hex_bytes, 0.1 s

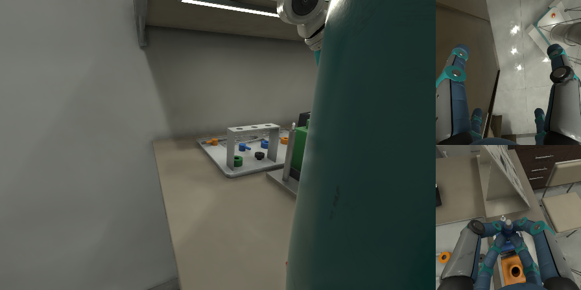R 307 6 403, 77 63 11, -33 53 -78, 13, tips 0 -15 123, 15 0 123, 0 11 122, -11 0 122. L -445 -57 -293, 0 100 0, 51 0 86, 126, tips 0 73 123, 73 0 123, 0 -73 123, -73 0 123. Base. Head -60 20. Camera 220, 0 35 94, 100 0 0

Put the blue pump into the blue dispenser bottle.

7C483C844800800800FFF80080080080080080080080D800800800800800800800800800800000800800800800800800800800800800800800800800800800800
